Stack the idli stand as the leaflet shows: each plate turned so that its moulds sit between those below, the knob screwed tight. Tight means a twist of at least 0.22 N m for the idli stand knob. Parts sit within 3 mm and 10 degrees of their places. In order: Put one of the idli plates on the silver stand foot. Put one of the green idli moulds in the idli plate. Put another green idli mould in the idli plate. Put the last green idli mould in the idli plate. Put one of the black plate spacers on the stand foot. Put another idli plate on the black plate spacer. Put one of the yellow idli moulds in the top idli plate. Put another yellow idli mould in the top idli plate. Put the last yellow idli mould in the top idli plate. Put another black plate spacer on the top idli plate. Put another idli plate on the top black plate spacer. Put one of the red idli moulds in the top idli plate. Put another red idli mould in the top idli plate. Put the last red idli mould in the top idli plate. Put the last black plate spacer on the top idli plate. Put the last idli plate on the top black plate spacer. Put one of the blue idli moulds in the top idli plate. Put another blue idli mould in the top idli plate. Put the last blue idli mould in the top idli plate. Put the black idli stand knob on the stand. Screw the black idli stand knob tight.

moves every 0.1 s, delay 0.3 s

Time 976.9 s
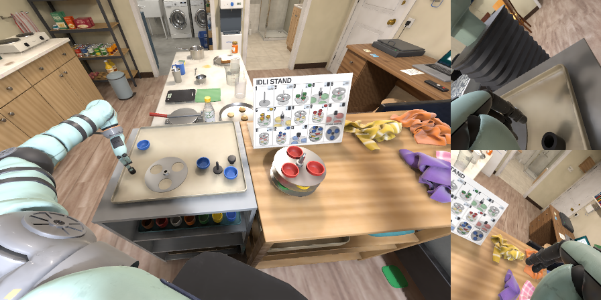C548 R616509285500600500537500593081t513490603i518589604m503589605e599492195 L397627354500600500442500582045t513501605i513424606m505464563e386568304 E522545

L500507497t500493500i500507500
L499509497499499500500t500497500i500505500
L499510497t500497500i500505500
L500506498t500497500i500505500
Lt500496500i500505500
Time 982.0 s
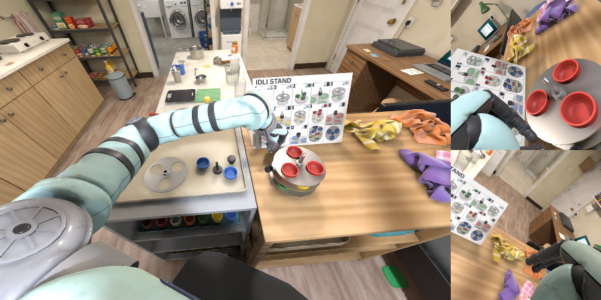C548 R616509285500600500537500593081t513490603i518589604m503589605e599492195 L535596342499600499418499442000t515468602i515456603m505463553e444569332 E522545

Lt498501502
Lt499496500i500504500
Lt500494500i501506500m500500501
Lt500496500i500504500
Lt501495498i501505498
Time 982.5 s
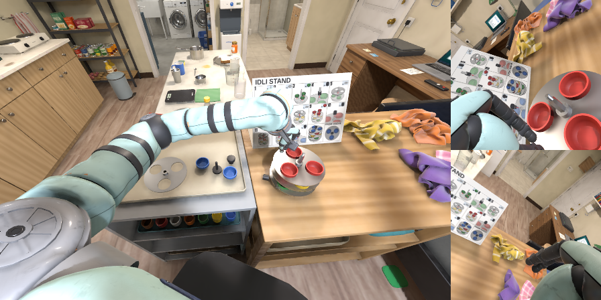C548 R615509285500600500537500593081t513490603i518589604m503589605e599492195 L540595342499600499422499437000t513470605i514452606m505464561e450568332 E522545

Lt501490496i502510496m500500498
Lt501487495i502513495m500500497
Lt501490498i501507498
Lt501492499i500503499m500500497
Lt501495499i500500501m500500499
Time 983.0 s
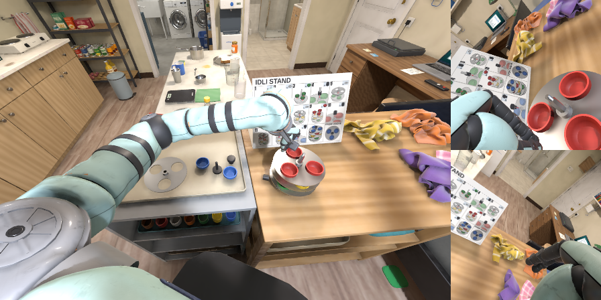C548 R616510285500600500537500593081t513490603i518589604m503589605e598492195 L541595342499600499422499437000t513466604i514458605m505464562e450568332 E522545

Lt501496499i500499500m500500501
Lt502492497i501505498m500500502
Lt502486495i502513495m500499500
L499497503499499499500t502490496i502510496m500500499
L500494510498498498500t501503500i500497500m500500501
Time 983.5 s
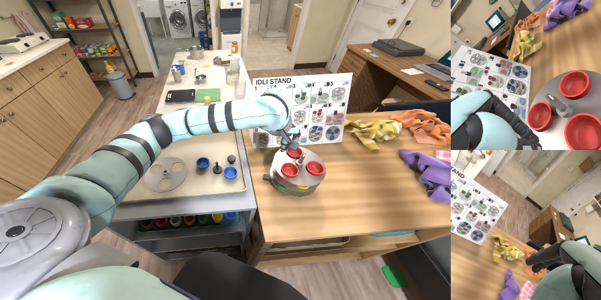C548 R616509285500600500537500593081t513490603i518589604m503589605e599492195 L541595342499600499422499437000t512465605i514456606m505464559e450568332 E522545

L500491518496496496500t501517500i499483500m500500503
L500490524493493493500t501522500i498478500
L498495528491491490500m500500502
L494503529490489489500
L489513522490489489500
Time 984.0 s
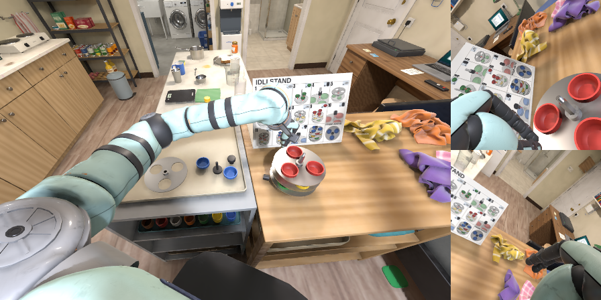C548 R616509285500600500537500593081t513490603i518589604m503589605e599492195 L541593347502600495424499435000t512468605i514453605m505464560e450567332 E522545

L485522511491489488500
L484527501492489487500
L484529494492489487500
L485529489492489487500
L486529487492490487500
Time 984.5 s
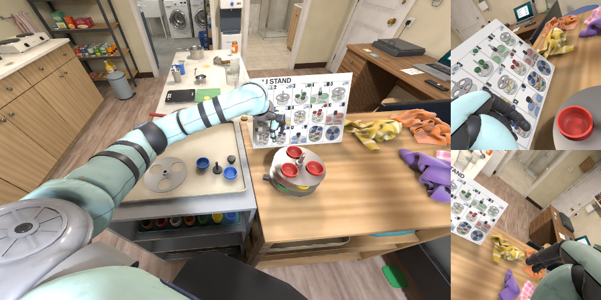C548 R616509285500600500537500593081t513490603i518589604m503589605e599492194 L538598358525595479438499422024t513486604i512435605m505464562e443574330 E522545

L486529486493490487500
L486529485494489486500
L486528484494489486500
L487528483494489486500
L489524485496491487500
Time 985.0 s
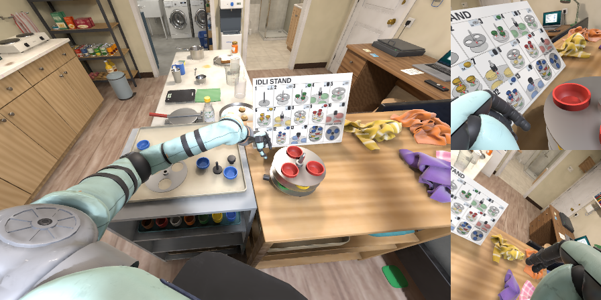C548 R616509285500600500537500593081t513490603i518589604m503589605e599492195 L532614353552582474455500411025t513487604i512435605m505464562e429593319 E522545

L491519488497493489500
L495512492498495493500
L498504496
hold
hold
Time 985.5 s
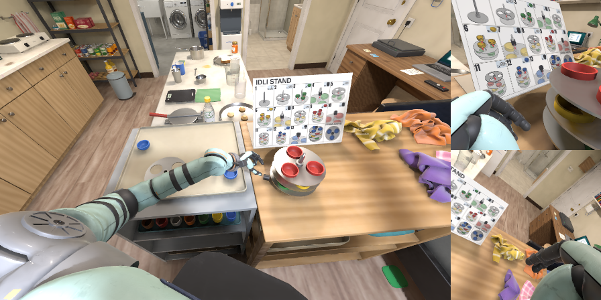C548 R616509285500600500537500593081t513490603i518589604m503589605e599492195 L526628346574564479472500404025t513487604i512435605m505464562e421609300 E522545

L499499500
L501502499
L506508498
L508512497
L509512496
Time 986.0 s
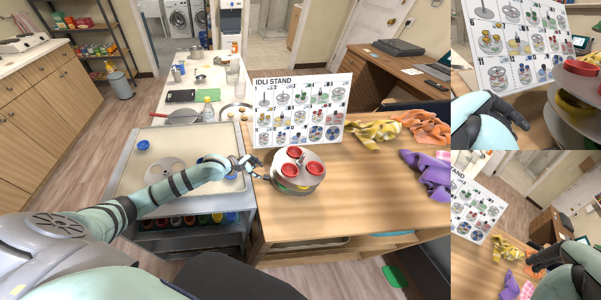C548 R616509285500600500537500593081t513490603i518589604m503589605e599492195 L526629345576562480474500403025t513487604i512435605m505464562e421610297 E522545

L508511497t500498500i500502500
L507509497t501494499i501505499
L504506498t500497500i500502500
Lt500495500i500505500
L499500499
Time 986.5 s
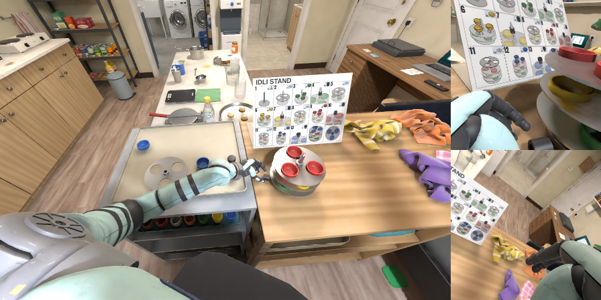C548 R616509285500600500537500593081t513490603i518589604m503589605e599492195 L530636344576562480474500403025t513486604i512435605m505464562e425613295 E522545

Lt500496500i500505500
Lt500496500i500505500
Lt500496500i500505500
Lt500496500i500505500
Lt499496500i500505500
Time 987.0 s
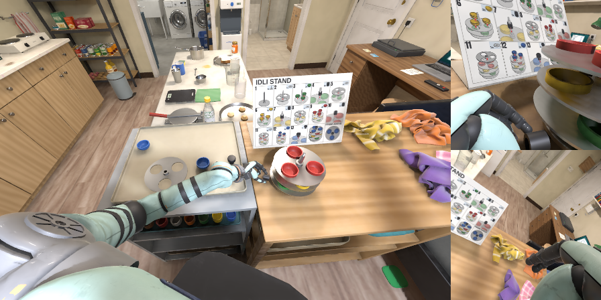C548 R616509285500600500537500593081t513490603i518589604m503589605e599492195 L532638343576562480474500403016t513480604i513441605m505464562e427614295 E522545

Lt500499499i501503499
Lt500495498i501506498m500500499
Lt501491497i502509497m500500497
Lt501490498
Li501508498m500500497
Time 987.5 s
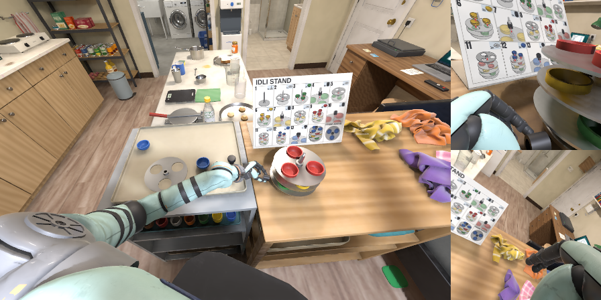C548 R616509285500600500537500593081t513490603i518589604m503589605e599492195 L532638343576562480474500403010t513477605i513445606m505464562e427614295 E522545

Lm500500497
Li501509498
Lm500500497
hold
hold
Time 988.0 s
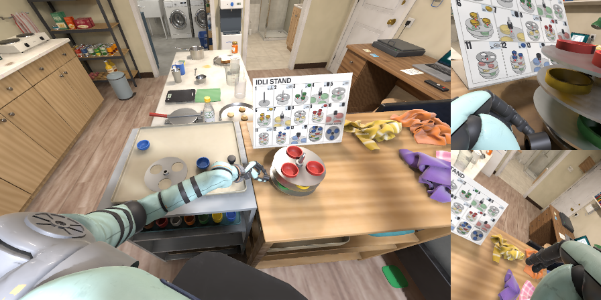C548 R616509285500600500537500593081t513490603i518589604m503589605e599492195 L532638343576562480474500403009t513476604i513446605m506463558e427614295 E522545

L492488501m500500498
L487478503
L487476503500501501500
L489478502501501504500t502490497i501509497m500499498
L493478502502503508500t502489497i501511497
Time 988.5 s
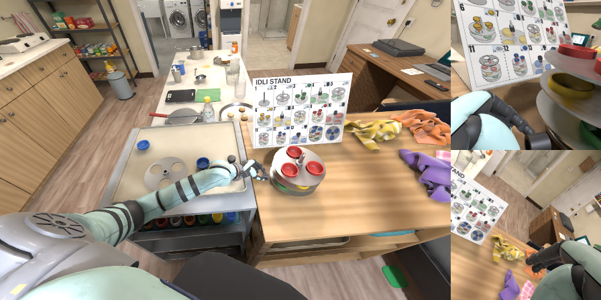C548 R616509285500600500537500593081t513490603i518589604m503589605e599492195 L529635344576562480474500403009t513476604i514446605m506463555e425613295 E522545

L496476501504505513500
L498474500505506515500t501489497
L500472500506506516500
L502471500506506517500
L504472499506506517500
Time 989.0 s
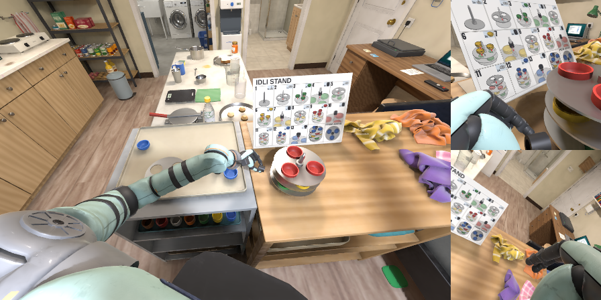C548 R616509285500600500537500593081t513490603i518589604m503589605e599492195 L525623345564574479469500405009t514476604i513447605m506462553e422607303 E522545

L507472498507506516500
L509473498507506516500
L510474497507506516500
L512474497508506516500
L513475497508506516500
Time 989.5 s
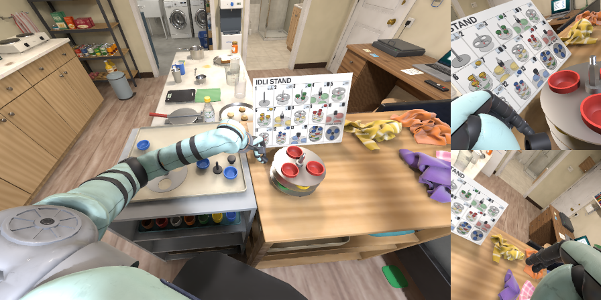C548 R616509285500600500537500593081t513490603i518589604m503589605e599492195 L527609345536592484459501409009t514476604i513447605m506462553e429593318 E522545

L514476496508506515500
L516477496509506515500
L518479496509506515500
L519481495510506514500
L520483495510506514500
